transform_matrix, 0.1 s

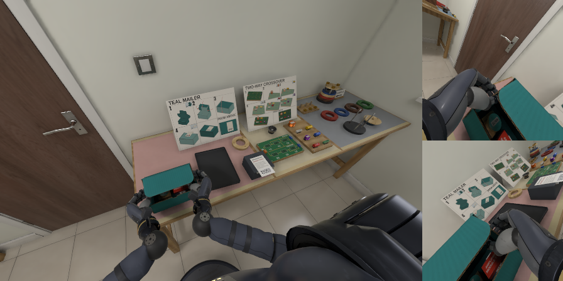R 483 -94 133, 85 36 -37, 39 -92 0, 25, tips 14 28 124, 21 70 125, 4 66 125, -12 66 122, -28 68 109. L 488 98 135, 84 -39 -37, -42 -91 0, 0, tips 15 -38 124, 21 -54 126, 4 -52 125, -12 -56 121, -28 -50 109. Base. Camera 123 -31 736, 63 -27 -72, -40 -92 0
right matrix: 0.344 0.388 0.855 0.483 0.144 -0.922 0.361 -0.094 0.928 -0.001 -0.373 0.133; gripper: 0.025; thumb: 0.014 0.028 0.124; index: 0.021 0.070 0.125; middle: 0.004 0.066 0.125; ring: -0.012 0.066 0.122; little: -0.028 0.068 0.109
left matrix: 0.333 -0.421 0.844 0.488 -0.155 -0.907 -0.392 0.098 0.930 0.000 -0.367 0.135; gripper: 0.000; thumb: 0.015 -0.038 0.124; index: 0.021 -0.054 0.126; middle: 0.004 -0.052 0.125; ring: -0.012 -0.056 0.121; little: -0.028 -0.050 0.109
base: 0.000 0.000 0.000

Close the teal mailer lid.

right matrix: 0.345 0.388 0.855 0.466 0.144 -0.922 0.361 -0.097 0.928 -0.002 -0.373 0.135; gripper: 0.024; thumb: 0.015 0.027 0.125; index: 0.021 0.067 0.125; ring: -0.012 0.067 0.122; little: -0.028 0.069 0.109
left matrix: 0.337 -0.428 0.839 0.489 -0.158 -0.904 -0.398 0.096 0.928 0.001 -0.372 0.133; thumb: 0.015 -0.049 0.121; index: 0.020 -0.044 0.121; middle: 0.004 -0.049 0.123; ring: -0.013 -0.056 0.121; little: -0.027 -0.051 0.110
